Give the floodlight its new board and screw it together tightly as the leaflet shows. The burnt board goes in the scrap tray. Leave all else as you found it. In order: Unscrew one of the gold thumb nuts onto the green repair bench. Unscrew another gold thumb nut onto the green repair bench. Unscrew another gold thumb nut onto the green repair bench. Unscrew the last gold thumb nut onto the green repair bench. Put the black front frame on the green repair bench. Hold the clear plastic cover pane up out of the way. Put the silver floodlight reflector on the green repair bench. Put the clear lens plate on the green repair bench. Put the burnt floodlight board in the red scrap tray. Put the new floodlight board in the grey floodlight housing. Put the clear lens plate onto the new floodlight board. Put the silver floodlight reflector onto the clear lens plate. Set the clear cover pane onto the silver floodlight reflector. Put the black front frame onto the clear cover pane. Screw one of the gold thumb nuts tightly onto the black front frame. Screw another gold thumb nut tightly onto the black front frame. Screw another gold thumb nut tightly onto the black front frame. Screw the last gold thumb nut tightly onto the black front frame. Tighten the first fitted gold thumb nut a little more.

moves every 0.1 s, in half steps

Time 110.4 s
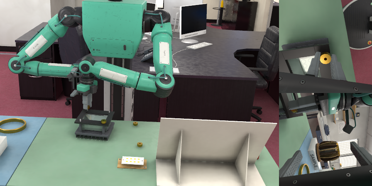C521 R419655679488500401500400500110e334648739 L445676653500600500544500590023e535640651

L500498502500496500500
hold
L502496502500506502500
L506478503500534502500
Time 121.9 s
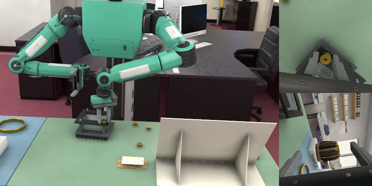C521 R419655679488500401500400500110e334649739 L468678619500600500404500471031e555597635

L500498502498618500500
L500498502500620500500
L502498502500612500469
L502498502500568500500
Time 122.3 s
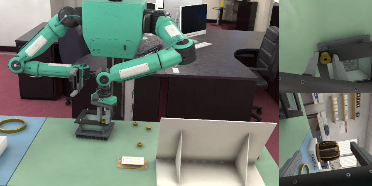C521 R419655679488500401500400500110e334649739 L468678619500600500417500555025e554594635

L502498502500524500500
hold
L502498502500492500500
L502498502500450500500
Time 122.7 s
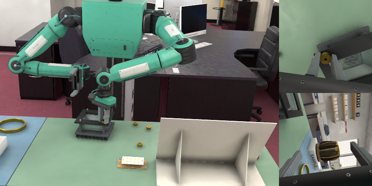C521 R419655679488500401500400500110e334649739 L468678619500600500423500563024e554594635

L502498502500404500500e498504500
L502498502500384500500
L502498502500382500500
L502498502500380500500
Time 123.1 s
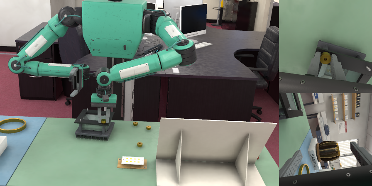C521 R419655679488500401500400500110e334648739 L468678619500600500400500500024e555596635

L502498502500378500500
L502498502502380500500
L502498502502380500500
L502498502500378500500
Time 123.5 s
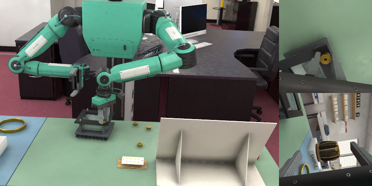C521 R419655679488500401500400500110e334648739 L468678619500600500447500415024e556600636

L500498502500380500500
L500498502502380500500
L500498502502380500500e498512502
L500498502502380500500
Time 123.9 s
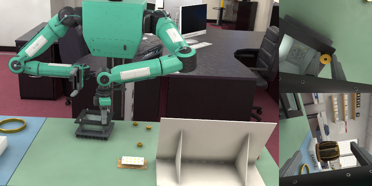C521 R420655679488500401500400500110e334649739 L468677619500600500523500403024e557604637

L500498502502382500500
L500498502502380500500
L500498502502380500500
L500498502500380500500
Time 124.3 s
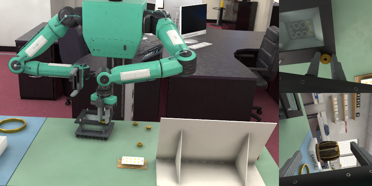C521 R420655679488500401500400500110e334649739 L468677619500600500595500468024e557609639

L500498502500382500500
L500498502500380500500
L500498502500380500500
L500498502502380500500
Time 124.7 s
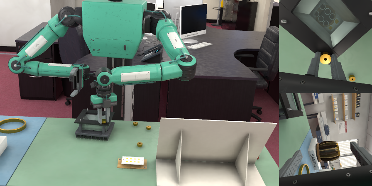C521 R420655679488500401500400500110e334649739 L469677619500600500584500554024e557615641

L500498502502388500500e497522508
L500498502500430500500
L500498502500474500500
hold
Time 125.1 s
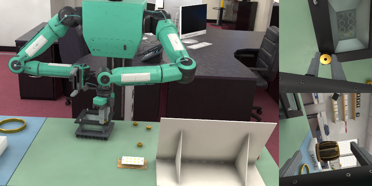C521 R420655679488500401500400500110e334648739 L469677619500600500545500589024e557618642

hold
L500498502500550500510
L500498502500600500507
L500498502500618500500
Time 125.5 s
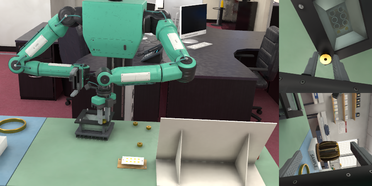C521 R420655679488500401500400500110e334648739 L468677619500600500573500568031e557615641

L500498502500620500500
L502498502500618500500
L503498504500620502500
L502498502498620502500
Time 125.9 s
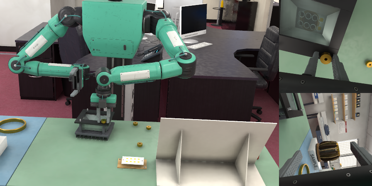C521 R419655679488500401500400500110e334648739 L468677619500600500599500485031e557610639

L502498502498620502500e497472490
L502498502500620500500
L502498502500618500500
L500498502500620500500
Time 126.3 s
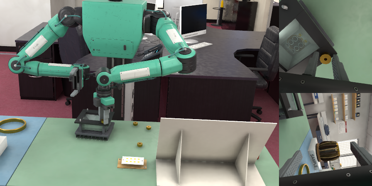C521 R420655679488500401500400500110e334649739 L468677619500600500550500413031e556605637

L502498502498620502500
L502498502500620502500
L502498502500620500500
L500496502500620500500
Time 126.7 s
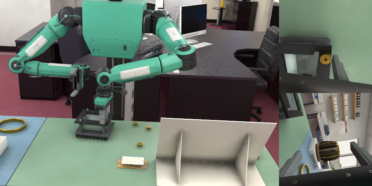C521 R420655679488500401500400500110e334649739 L468677619500600500464500407031e556601636

L500498502500620500500
L500498502500620502500e495478495
L502498502500620502500
L502498502498620500500
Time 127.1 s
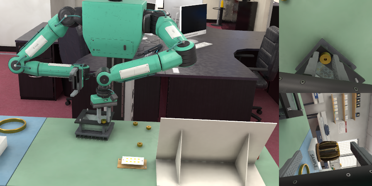C521 R419655679488500401500400500110e334649739 L468677619500600500404500471031e555597635

L502498502498620500500
L502498502500618500500
L502500502500610500469
L500498502500570500500
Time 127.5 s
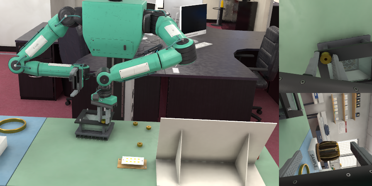C521 R420655679488500401500400500110e334649739 L468677619500600500416500555024e554594635

hold
L502498502500504500500
L502498502500492500500
L502498502500450500500
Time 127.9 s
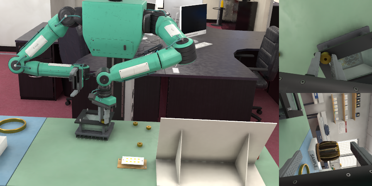C521 R419655679488500401500400500110e334649739 L468677619500600500422500562024e554594635

L502498502500406500500
L502498502500384500500e500512502
L502498502500380500500
L502498502500380500500
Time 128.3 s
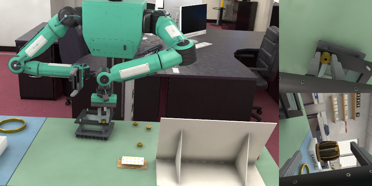C521 R419655679488500401500400500110e334648739 L468677619500600500400500500024e555596635

L502498502500380500500
L502498502502380500500
L502498502502380500500e498514502
L502498502502380498500
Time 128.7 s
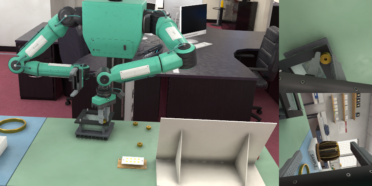C521 R419655679488500401500400500110e334649739 L468677619499600500438500422024e556600636

L502498502500380498500
L502498502500380500500
L502498502500380500500
L500498502502380500500
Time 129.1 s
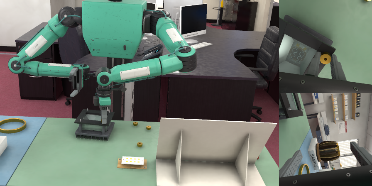C521 R419655679488500401500400500110e334649739 L468677619500600500533500406024e557604637

L500498502502382500500
L500498502500382500500e501514504
L500498502500380500500
L500498502500380500500
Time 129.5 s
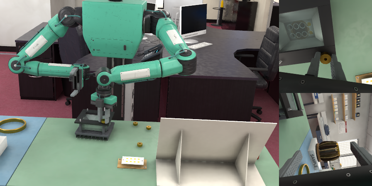C521 R420655679488500401500400500110e334649739 L468677619500600500590500456024e557608638

L501498504500380500500
L501496504502378500500
L501496504502380500500
L501496504500382500500
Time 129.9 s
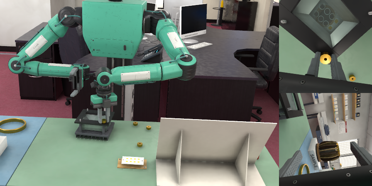C521 R420655679488500401500400500110e334649739 L469677619500600500590500544024e557614641

L500496502500380500500
L498496502502380500500e495524509
L498496502502390500500
L498496502500430500500
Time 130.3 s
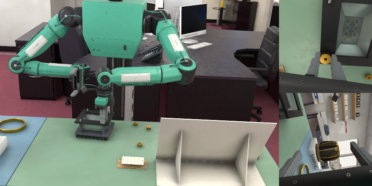C521 R420655679488500401500400500110e334649739 L469677619500600500514500599024e557620643

L498496502500474500500
hold
hold
L498496502500552500510
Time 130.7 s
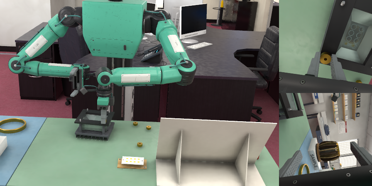C521 R420655679488500401500400500110e334649739 L469677619500600500502500600024e557620643

L498496502500602500508
L500498502500620500500
L502500502500620500500
L502498502500620502500
